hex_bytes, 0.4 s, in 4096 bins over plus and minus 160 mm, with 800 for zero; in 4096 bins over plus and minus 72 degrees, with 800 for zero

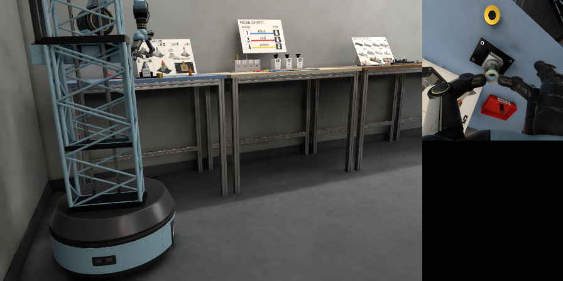R -427 -67 2052, 0 100 0, -65 0 -76, 21, tips 0 -24 158, 30 94 176, 0 20 160, -30 95 176. Base. Camera 922, -1 24 97, 100 4 0

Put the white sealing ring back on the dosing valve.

7F2802836800800800F52800800800800800800800800800800800800800800800
